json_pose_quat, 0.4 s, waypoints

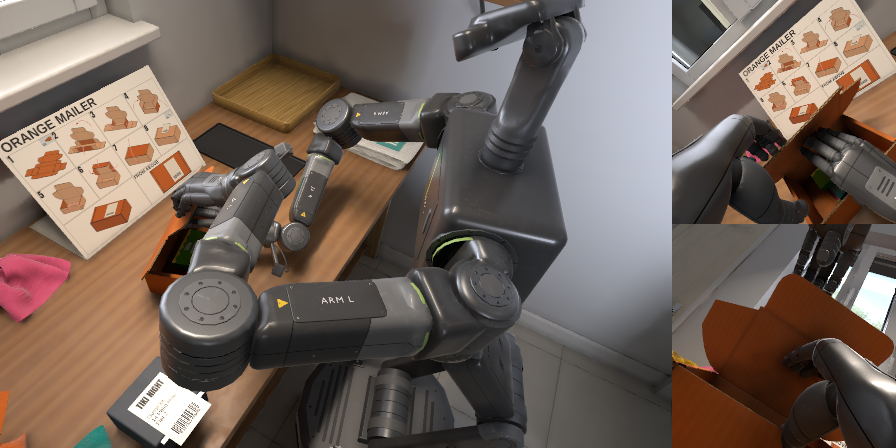R 541 -1 95, 87 26 -41, 39 12 91, 90, tips 12 -6 125, 21 100 126, 4 98 125, -12 97 122, -28 100 105. L 479 30 222, 21 -5 -98, -96 19 -22, 66, tips 15 -8 124, 21 -91 126, 4 -86 125, -12 -86 122, -26 -83 111. Base. Camera 166 574 856, 8 -68 -73, -97 -22 10
{"right": {"position": [0.541, -0.001, 0.095], "rotation": [0.325, 0.501, 0.675, 0.434], "gripper": 0.090, "thumb": [0.012, -0.006, 0.125], "index": [0.021, 0.100, 0.126], "middle": [0.004, 0.098, 0.125], "ring": [-0.012, 0.097, 0.122], "little": [-0.028, 0.100, 0.105]}, "left": {"position": [0.479, 0.030, 0.222], "rotation": [0.067, -0.632, 0.768, -0.085], "gripper": 0.066, "thumb": [0.015, -0.008, 0.124], "index": [0.021, -0.091, 0.126], "middle": [0.004, -0.086, 0.125], "ring": [-0.012, -0.086, 0.122], "little": [-0.026, -0.083, 0.111]}, "base": [0.000, 0.000, 0.000]}

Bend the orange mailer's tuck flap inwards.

{"right": {"position": [0.542, -0.001, 0.096], "rotation": [0.324, 0.501, 0.675, 0.434], "gripper": 0.093, "thumb": [0.015, -0.008, 0.124], "middle": [0.004, 0.100, 0.125], "ring": [-0.013, 0.103, 0.121]}, "left": {"position": [0.475, 0.031, 0.184], "rotation": [0.107, -0.625, 0.762, -0.133], "gripper": 0.062, "index": [0.020, -0.085, 0.125], "little": [-0.027, -0.087, 0.109]}}
